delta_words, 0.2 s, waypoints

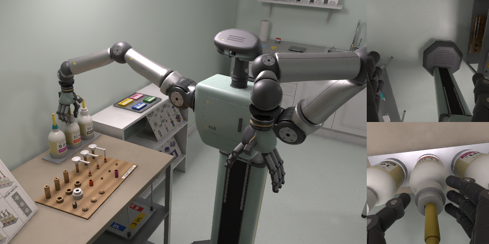R -554 765 1559, 0 100 0, -43 0 -90, 52, tips 0 -35 145, 23 34 147, 0 35 147, -23 32 147. L 218 520 758, 0 100 0, -83 0 56, 126, tips 0 76 145, 23 -74 147, 0 -74 147, -23 -74 147. Base. Camera 940, 2 44 90, 100 -5 0

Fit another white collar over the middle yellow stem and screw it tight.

R right 0 ccw 53 tipleft 1 close 2t500500500i500500500m500499500r500500500 L right 0 tipaway 0 B500500500
